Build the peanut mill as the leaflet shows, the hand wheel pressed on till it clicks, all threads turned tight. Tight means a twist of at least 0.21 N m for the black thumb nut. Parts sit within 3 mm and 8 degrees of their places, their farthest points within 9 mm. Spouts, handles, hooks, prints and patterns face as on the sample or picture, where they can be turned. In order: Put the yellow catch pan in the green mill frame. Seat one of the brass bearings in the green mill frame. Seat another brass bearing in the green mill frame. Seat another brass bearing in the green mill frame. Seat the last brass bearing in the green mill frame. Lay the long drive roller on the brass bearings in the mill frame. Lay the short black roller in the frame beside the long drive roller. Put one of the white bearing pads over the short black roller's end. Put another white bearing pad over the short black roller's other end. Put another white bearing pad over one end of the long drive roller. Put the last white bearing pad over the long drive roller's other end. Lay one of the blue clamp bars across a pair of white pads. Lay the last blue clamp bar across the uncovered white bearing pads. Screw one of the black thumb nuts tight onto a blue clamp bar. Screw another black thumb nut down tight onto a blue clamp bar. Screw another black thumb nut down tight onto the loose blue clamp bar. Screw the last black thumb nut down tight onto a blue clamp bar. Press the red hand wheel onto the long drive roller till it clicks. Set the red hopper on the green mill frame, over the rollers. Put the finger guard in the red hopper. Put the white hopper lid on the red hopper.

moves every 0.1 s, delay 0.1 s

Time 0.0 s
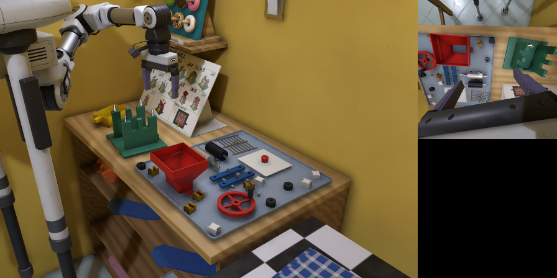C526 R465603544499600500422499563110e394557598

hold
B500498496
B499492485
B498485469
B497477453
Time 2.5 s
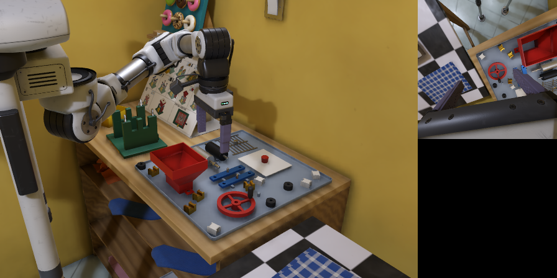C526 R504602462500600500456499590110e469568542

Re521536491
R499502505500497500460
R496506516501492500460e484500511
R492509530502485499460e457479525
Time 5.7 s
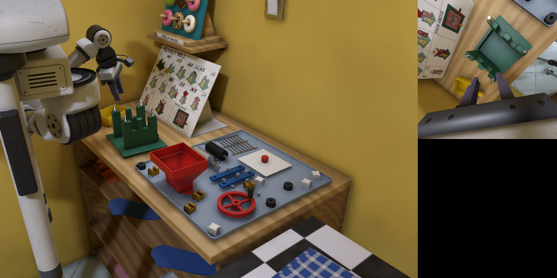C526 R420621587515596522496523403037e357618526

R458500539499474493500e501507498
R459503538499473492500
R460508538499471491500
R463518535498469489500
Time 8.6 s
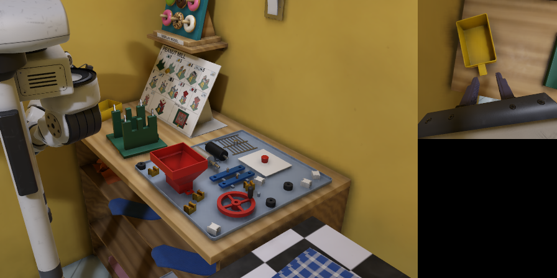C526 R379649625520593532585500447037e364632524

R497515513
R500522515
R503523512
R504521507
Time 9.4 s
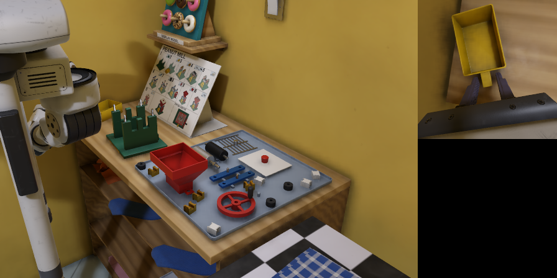C526 R380660631520593532585499447037e367634527

R500500500500501500462
hold
hold
hold
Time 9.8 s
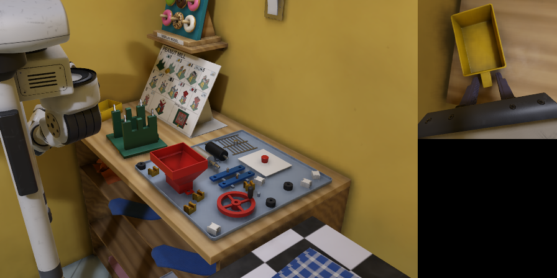C526 R380660631521593532584500446037e367633527

hold
hold
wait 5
R499500501
hold
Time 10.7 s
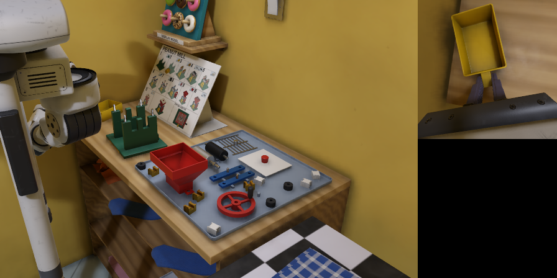C526 R380660631521593532584500446019e367633527

hold
hold
R500491499
R501482499
R502471496
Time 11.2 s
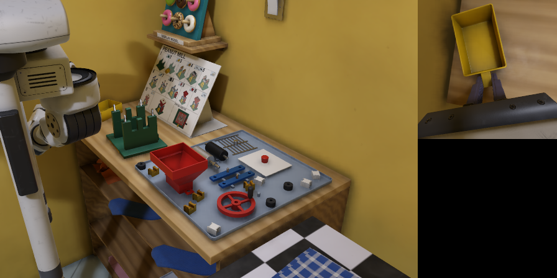C526 R380659631521593532584499446019e367633527

R504467492
R503471490
R503480492
R502490496
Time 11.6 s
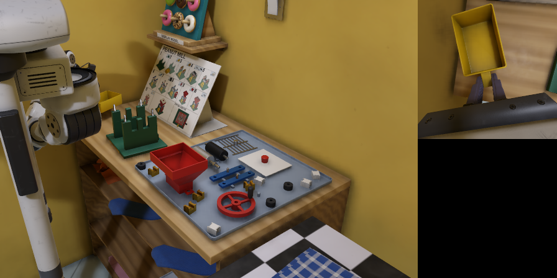C526 R380648628520593532584500446019e365629527

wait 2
R500500500
R501500500
R503500500 B500500502
R506500501 B499500504
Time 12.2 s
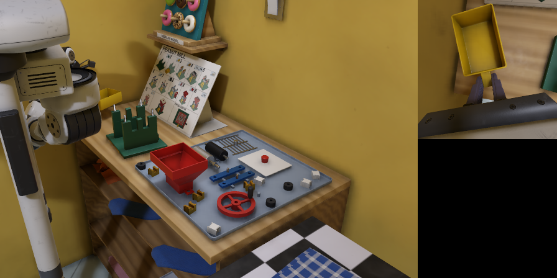C526 R381645627521593532584500446019e364629527

R510500502500501499500 B498499507
R514499502500502499500e507503505 B498498510
R517499502501503500500 B497496513
R521500503501503500500 B497496515
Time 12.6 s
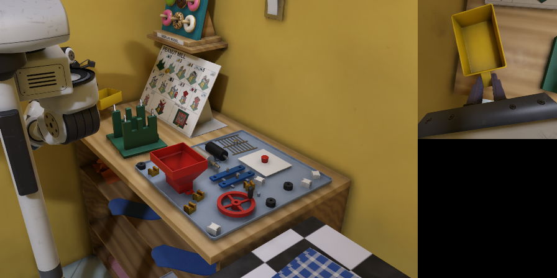C526 R381645628521593532585499447019e364629528

R524500503500504500500 B496496517
R527499504500504500500 B496496519
R529499504500504500500 B496495521
R532499504500504499500 B496494523
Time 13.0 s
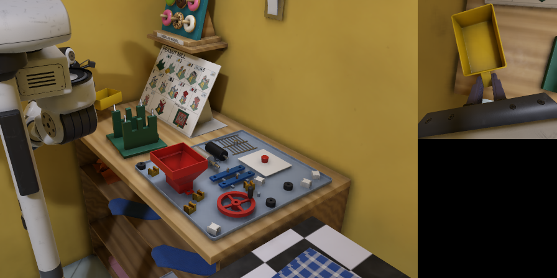C526 R381645628520593532585500447019e362630528

R533499504500505499500 B495494524
R534500504501505500500 B495494525
R533500504501505500500 B495495525
R533500505500505500500 B495494524
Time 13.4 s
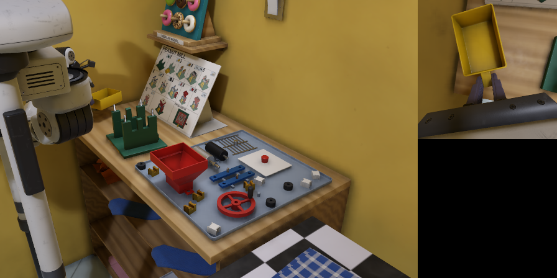C526 R381645627521593532585500447019e359630528

R533499505500505500500 B495494524
R532499504500504500500 B495494523
R530499504501504499500 B495495522
R528500504501504499500 B495496520
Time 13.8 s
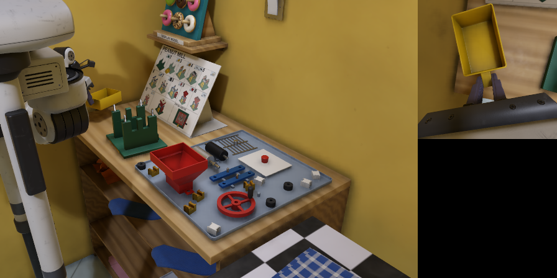C526 R381645628520593532585499447019e357630529

R525500503500504500500 B496496519
R522500503500503500500 B497496517
R518500503500503500500 B497496514
R515500502 B498497511
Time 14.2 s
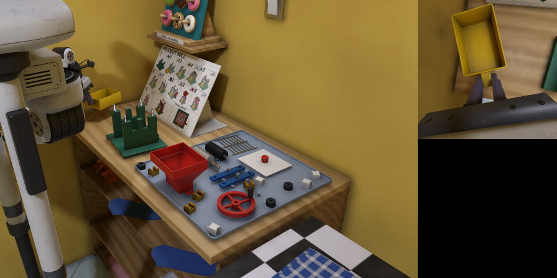C526 R380645628520593532585499447019e354629529

R512499501500502500500 B498498508
R508499501 B499499506
R504500501
hold
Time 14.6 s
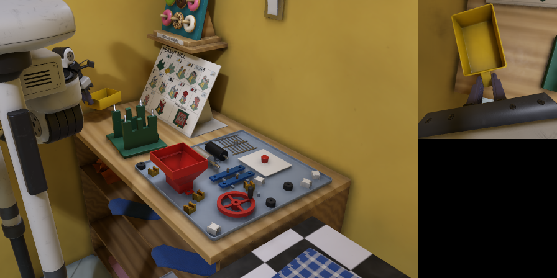C526 R380645628520593532585499447019e353629529

hold
hold
hold
R500491500
R501482499500501500500
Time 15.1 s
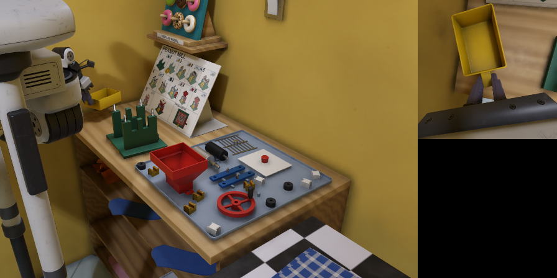C526 R380645628520593532585499447019e353629529

R504471493500504500500
R508464486500508500500
R514461477500513500500e485477498
R519462469500517500500e476468492
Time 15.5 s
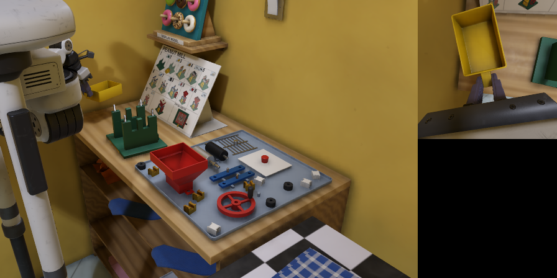C526 R382633624522593530580499441019e352625530

R522467462500518500500e472465486
R524473458500517500500e472467481
R526480456500514499500e474469479
R527486454499511499500e481482481
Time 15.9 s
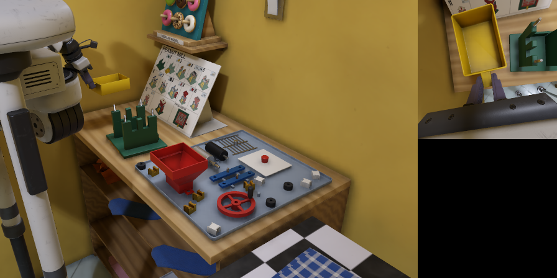C526 R391620608528593524564501423019e341612525

R528492453499508499500
R529496453500506499500e489498484
R528500452500505499500e487494481
R527502452500504499500e489495483
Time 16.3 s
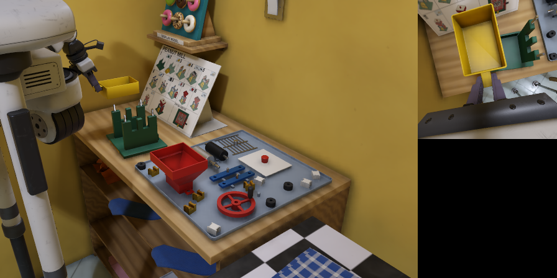C526 R403617590531593521555500417019e335607518

R527507454500504499500e494504487
R526512459500503499500e497512490
R517518473e501517492
R507522488e501517492
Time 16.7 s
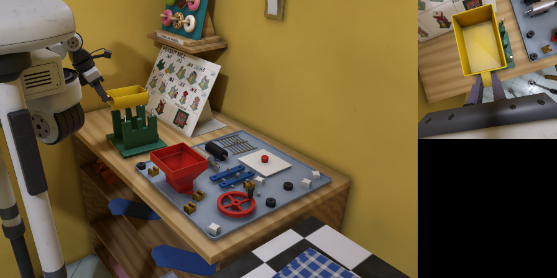C526 R413621572532593520551501414019e331608512

R501518498
R500510500
R500503500
R500501500500501500500
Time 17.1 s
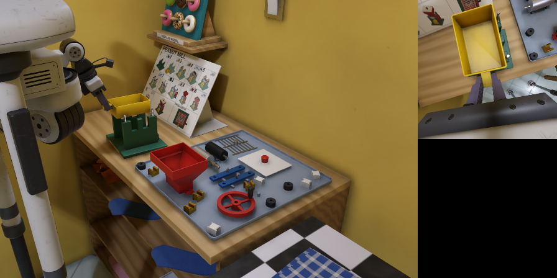C526 R414627571532593519551500414019e332613510

R500501500
hold
R500500500
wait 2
Re503505502
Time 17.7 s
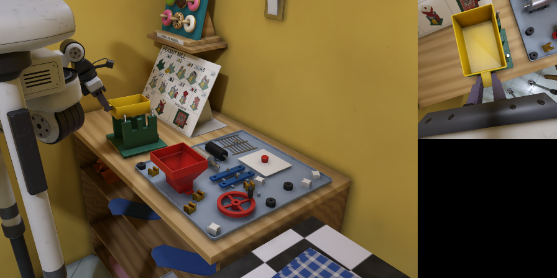C526 R414627571532593519550500414019e332613510

Re507515504
Re510520506
R500501500e511522505
R500510500e513528502
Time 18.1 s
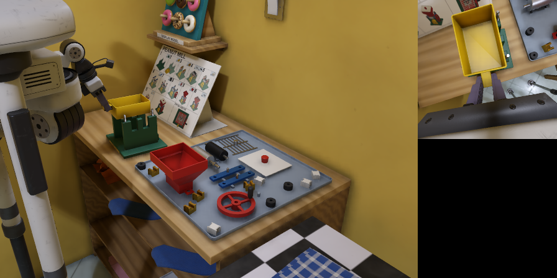C526 R414627571532593519550500414019e334618511

R501520500e510529495
R501530500500500499500e507527488
R500533500
R500533500e507526484
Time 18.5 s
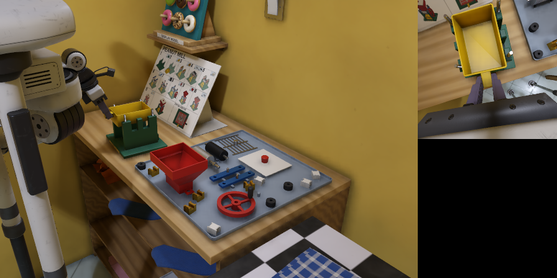C526 R414636571533593519550500414019e338629510

R500532500e515535486
R500531500e522540486
R500529500e523538486
R503525502500499500500e517526490
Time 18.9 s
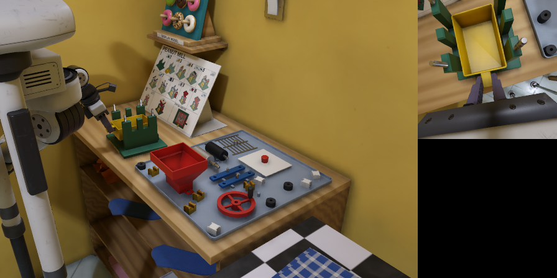C526 R414650571533592519550499414019e343642503

R506520504
R508512505
R508504505e498496504
R506501503e496494504
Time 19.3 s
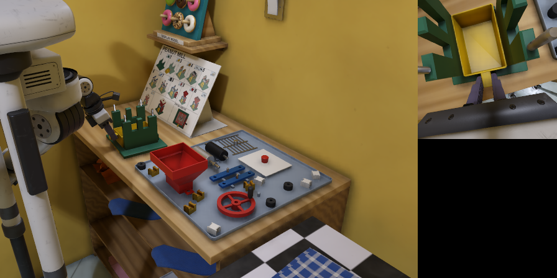C526 R416656572533592519551500414019e348649501

hold
R503501501500500499500
hold
hold
R504501500e498497500
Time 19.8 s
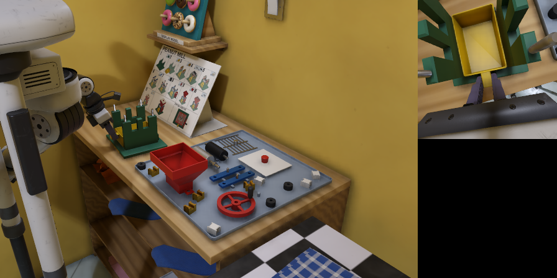C526 R417656573533593519551500414019e347647502

R504501499e495495500
Re496496500
hold
hold
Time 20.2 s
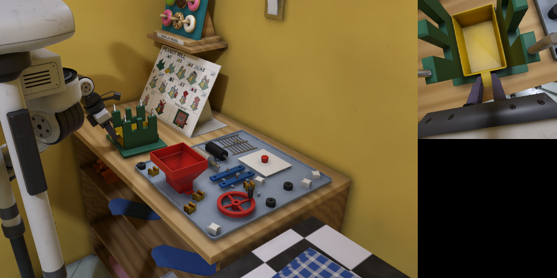C526 R417656572533593519551500414019e346646502

R502500499e503504499
R501499499e506507499
hold
R501500500
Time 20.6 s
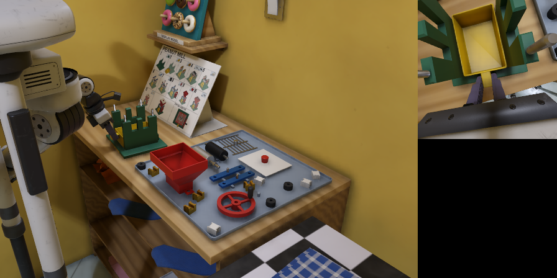C526 R417656572533593519551500414019e347647502

hold
hold
R501500500500500500512
hold
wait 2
